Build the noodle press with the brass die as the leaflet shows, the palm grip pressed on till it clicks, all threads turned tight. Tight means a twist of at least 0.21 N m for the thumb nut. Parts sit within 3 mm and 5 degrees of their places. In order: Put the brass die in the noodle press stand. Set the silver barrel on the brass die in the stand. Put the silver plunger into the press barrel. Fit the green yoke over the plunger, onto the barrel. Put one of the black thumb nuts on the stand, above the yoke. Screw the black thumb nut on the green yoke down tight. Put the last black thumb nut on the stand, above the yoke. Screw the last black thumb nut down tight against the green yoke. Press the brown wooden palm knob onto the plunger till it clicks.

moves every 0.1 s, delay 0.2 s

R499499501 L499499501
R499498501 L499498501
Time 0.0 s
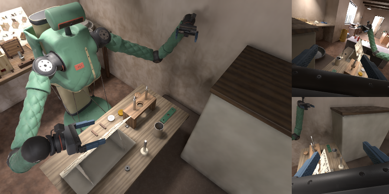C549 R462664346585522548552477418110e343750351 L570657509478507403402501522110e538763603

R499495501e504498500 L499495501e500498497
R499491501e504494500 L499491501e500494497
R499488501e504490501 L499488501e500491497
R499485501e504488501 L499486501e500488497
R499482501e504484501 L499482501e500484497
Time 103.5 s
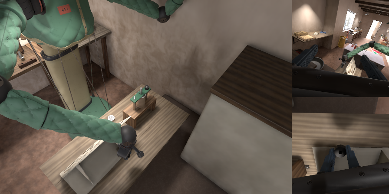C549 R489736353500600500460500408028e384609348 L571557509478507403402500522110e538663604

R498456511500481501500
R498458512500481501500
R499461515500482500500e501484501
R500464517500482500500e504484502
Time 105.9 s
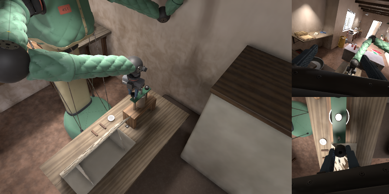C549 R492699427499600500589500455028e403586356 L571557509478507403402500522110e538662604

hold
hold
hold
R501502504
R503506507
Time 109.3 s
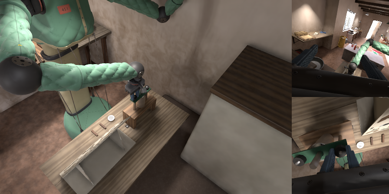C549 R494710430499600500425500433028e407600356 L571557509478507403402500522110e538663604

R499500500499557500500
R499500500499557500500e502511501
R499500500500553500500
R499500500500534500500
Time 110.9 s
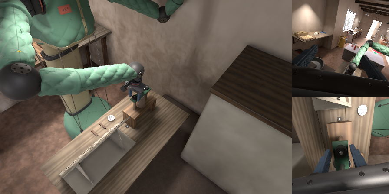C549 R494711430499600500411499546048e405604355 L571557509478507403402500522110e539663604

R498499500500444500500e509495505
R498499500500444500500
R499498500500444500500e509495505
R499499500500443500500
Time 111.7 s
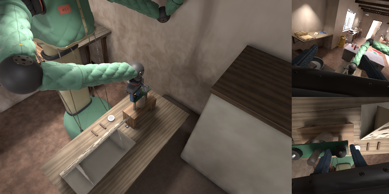C549 R494711430500600500457500410048e408598357 L571557509478507403402500522110e539663604

R498498500500444500500e509496505
R498499500500444500500
R499498500501444499500e508497505
R498500500501444500500
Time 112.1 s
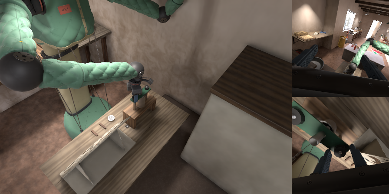C549 R494710430499600500535500406048e409595358 L571557509478507403402500522110e538662604

R499498500500443500500
R499498500500443500500e508499505
R499499500500443500500
R498498500500443500500e505498503
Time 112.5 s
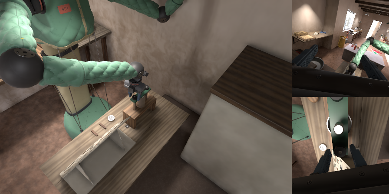C549 R494710430500600500592500460048e410593358 L571557509478507403402500522110e538662604

R497498500501445500500
R498499499501445500500e505499503
R499499499500443500500
R499498500500443500500e509498505
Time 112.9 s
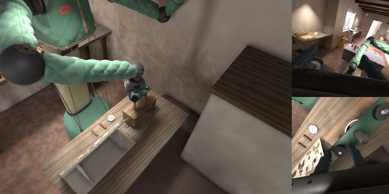C549 R494710430500600500592500539048e411591359 L571557509478507403402500522110e539663604

R498499500500444500500
R499499500500444500500
R498500500500444500500e505501503
R499498500500448500500
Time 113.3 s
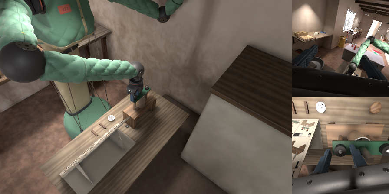C549 R494710430500600500535500594048e412588360 L571557509478507403402501522110e538662604

R498498500500467500500
hold
hold
hold
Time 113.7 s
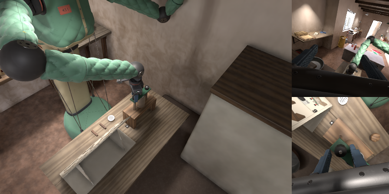C549 R494710430500600500468500595048e412588360 L571557509478507403402500522110e539662604

R499499500500500500460
R499499500500500500460
R499499500500500500460
R498499500500500500471
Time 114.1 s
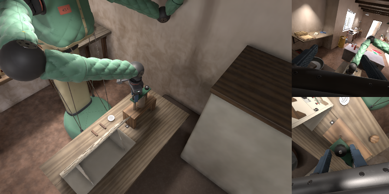C549 R494710430499600500466500594040e412588360 L571557509478507403402500522110e539663604

hold
hold
R498499499500512500500e503503501
R498499499500534500500
R498499499500550500500e502507500
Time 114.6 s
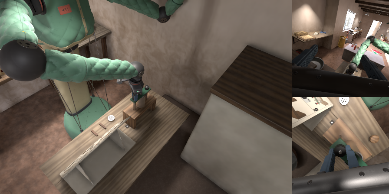C549 R494710430499600500467500594028e412588360 L571557509478507403402500522110e539663604

R498499499500556500500
R498499500499556500500e504507501
R497499500499557500500
R497499500500557500500e503508501
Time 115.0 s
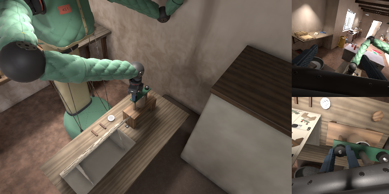C549 R494710430499600500535500594028e412589360 L571557509478507403402500522110e538662604

R497499500500556500500
R497499500499556500500
R497499500499556500500e503509501
R497499501500557500500
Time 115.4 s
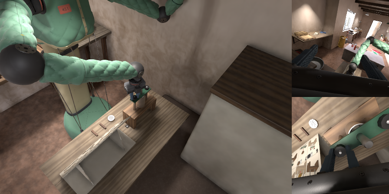C549 R494710430500600500592500539028e411590359 L571557509478507403402500522110e538662604

R497499501500556500500e504510502
R498499501500556500500
R498499501500557500500e503510501
R498499501500557500500
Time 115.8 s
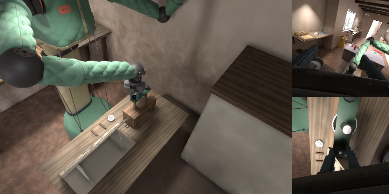C549 R494710430500600500592500461028e409593358 L571557509478507403402500522110e538662604

R498499501500555501500e503509501
R498499501500556501500
R499499501500556500500
R499499501500557500500e503511501
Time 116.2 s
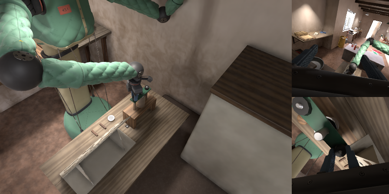C549 R494710430500600500535500406028e408595357 L571557509478507403402501522110e539663604

R499499501500557500500
R499499501500556500500e504510502
R499499501500556500500
R499499501500556500500e502512501
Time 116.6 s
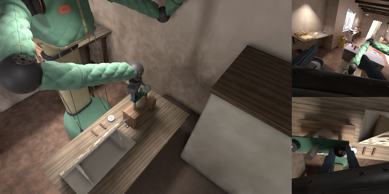C549 R494710430500600500456500410028e407598357 L571557509478507403402501522110e538662604

R499499500500557500500
R499499500500556500500e503511501
R500499500500556500500
R499499500500556500500e502511501
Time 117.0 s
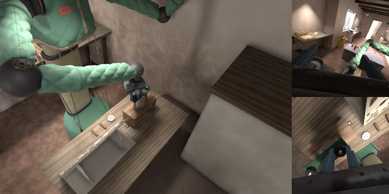C549 R494710430500600500405500470028e406601356 L571557509478507403402500522110e539663604

R499499500500557500500
R499499499500543500500
R499499499500523500500
Re506501503
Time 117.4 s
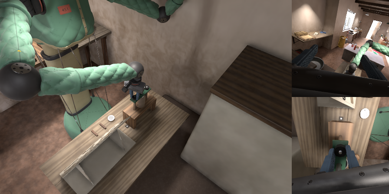C549 R494710430500600500412500547028e405605355 L571557509478507403402500522110e538663604

hold
hold
hold
hold
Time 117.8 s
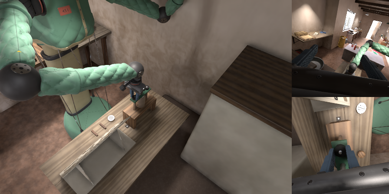C549 R494710430500600500418500557028e405605355 L571557509478507403402500522110e539663604

R499499500500500500520
hold
hold
hold
R498499500500496500500
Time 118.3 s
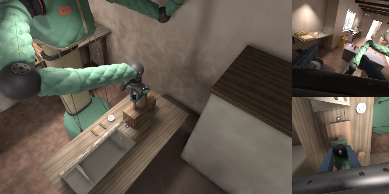C549 R494710430500600500418500557042e405605355 L571557509478507403402500522110e539663604

R498498500500477500500
R498498500500457500500e507497503
R498499500500447500500
R498499500500444500500e509495505
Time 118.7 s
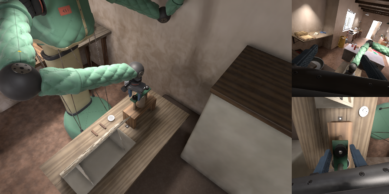C549 R494710430500600500408500538048e405605355 L571557509478507403402500522110e539663604

R499499499500443500500
R499498499500443500500e509495505
R498499500500445500500
R498499500501444500500
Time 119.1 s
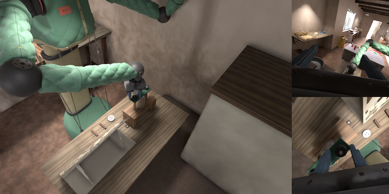C549 R495710430500600500408500460048e406601356 L571557509478507403402500522110e539663604

R498500500501444500500e508498505
R499498500500443500500
R499498500500445500500
R498498500500444500500e506496503
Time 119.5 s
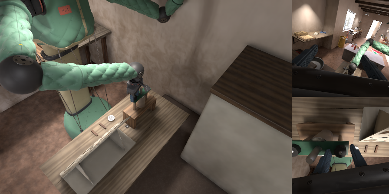C549 R494711430499600500466500406048e408599357 L571557509478507403402501522110e539663604

R497500500501443500500
R498498500501444500500e507497504
R498499499500445500500
R499498500500443499500
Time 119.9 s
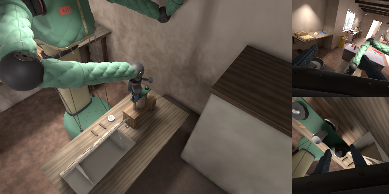C549 R494711430499600500543501410048e409596358 L571557509478507403402500522110e539663604

R499499500501443500500e508499505
R499499500500444500500
R499498500500444500500
R498499500500445500500e507500504
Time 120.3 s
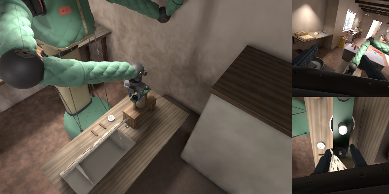C549 R494711430499600500596501470048e410594358 L571557509478507403402500522110e539663604

R498499499501444500500
R498499500501443500500e507499504
R498499500500443500500
R499498500500443500500
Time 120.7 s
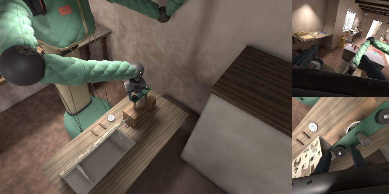C549 R494711430500600500588500547048e411592359 L571557509478507403402500522110e539663604

R498499500500445500500e505500503
R498498500500444500500
R499498500500444500500e507500504
R499499500500448500500
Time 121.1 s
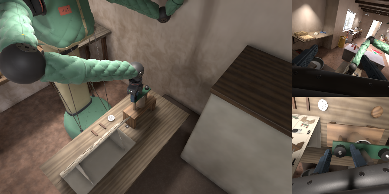C549 R494711430500600500526500597048e411590360 L571557509478507403402500522110e539663604

R498499500500467500500
R497500500500486500500
hold
hold
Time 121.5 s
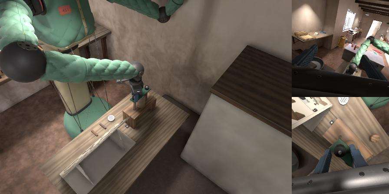C549 R494711430500600500467500594048e412589360 L571557509478507403402500522110e539663604

R499499500500500500460
R499499500500500500460
R498498500500500500460
R498498500500500500463
hold
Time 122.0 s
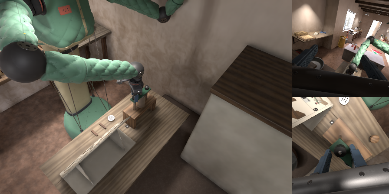C549 R494711430500600500466500594038e412589360 L571557509478507403402500522110e539663604

hold
R498498500500504500500
R498498500500523500500e504504502
R498498500500543500500
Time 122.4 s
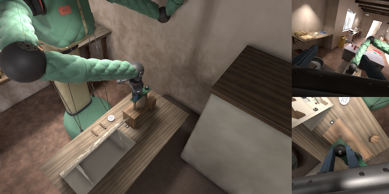C549 R494711430500600500467500594028e412589360 L571557509478507403402500522110e539663604

R498498500500553500500e504507502
R498498500500556500500
R498498500500556500500
R498498500500555500500e503508501
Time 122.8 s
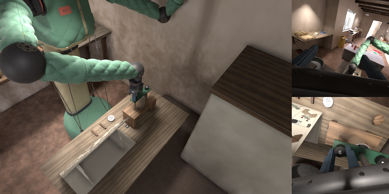C549 R494711430499600500527500596028e412589360 L571557509478507403402500522110e539663604

R498498500499555500500
R499498500499556500500
R499498500500556500500e503509501
R499498500500556500500
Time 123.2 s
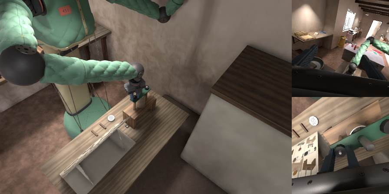C549 R494711430500600500588500547028e411591359 L571557509478507403402500522110e539663604

R499498500499556500500
R499498500500556500500e503508501
R499498500500556500500
R499498500500556500500
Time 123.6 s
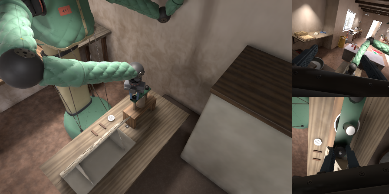C549 R494711430500600500595500470028e410593358 L571557509478507403402501522110e539663604

R499498500500556500500e501512500
R499498500500557500500
R499498500500557500500e504508502
R499498500500556500500
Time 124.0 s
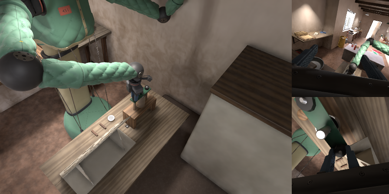C549 R494711430500600500544500410028e409596358 L571557509478507403402500522110e539663604

R499498500500556500500
R499498499500557500500e502512501
R499498499500557500500
R499498499500557500500e502510501
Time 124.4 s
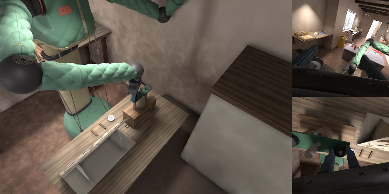C549 R494711430500600500466500406028e407598357 L571557509478507403402500522110e539663604

R499498499500556500500
R499498499500557500500e502510501
R499498499500557500500
R499498499500556501500e503510501
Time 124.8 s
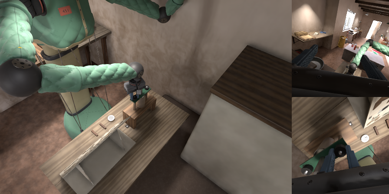C549 R494711430500600500408500460028e406601356 L571557509478507403402500522110e539663604

R499498499500556501500
R498498499500553500500e503510502
R498498499500535500500
R498498499500513501500
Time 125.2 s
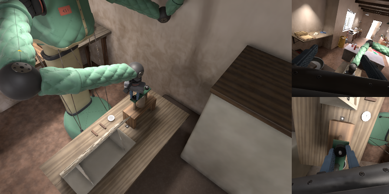C549 R494711430500600500408500539028e405604356 L571557509478507403402500522110e539663604

hold
hold
R498498499500500500520
hold
hold
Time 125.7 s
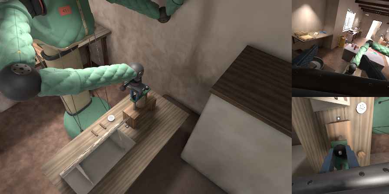C549 R494711430500600500418500557028e405605355 L571557509478507403402500522110e539663604

hold
R498499500500496501500
R499499501500477500500
R499499500500457500500e508497504
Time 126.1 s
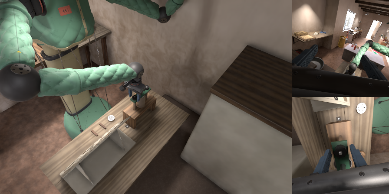C549 R494711430500600500418500557048e404605355 L571557509478507403402501522110e539663604

R498499500500447500500
R498498500500445500500e509494505
R498499500500444500500
R499498500500444499500e506495503
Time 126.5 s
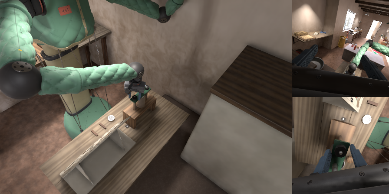C549 R494711430500600500400499510048e406603356 L571557509478507403402500522110e539663604

R498499500500443500500
R498499500500444500500e509496505
R499498500501445500500
R499498499501445500500
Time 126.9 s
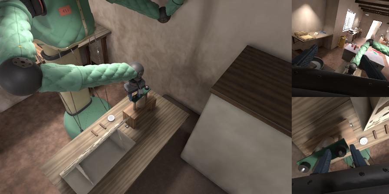C549 R494711430500600500425500434048e407600357 L571557509478507403402500522110e539663604

R498500499500444500500e507497504
R498498500500444500500
R499498500500444500500
R499498500501443500500e507498504
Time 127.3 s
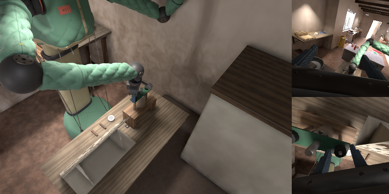C549 R494711430499600500495500400048e408597357 L571557509478507403402501522110e539663604

R498499500501444500500
R498498500500444499500
R498499500500444499500e505499503
R499498500500443500500
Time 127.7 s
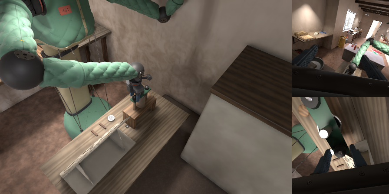C549 R494711430499600500569501427048e409594358 L571557509478507403402500522110e539663604

R499499500500444500500e507498504
R499499500500444500500
R498499499500444500500e508499505
R498499499500445500500
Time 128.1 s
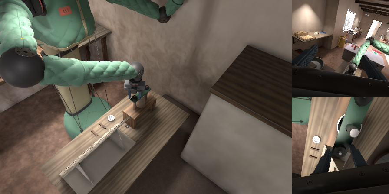C549 R494711430500600500600500500048e410593359 L571557509478507403402500522110e539663604

R498498500501445500500
R498498500500445500500e507500504
R499498500500444500500
R499498500500444500500
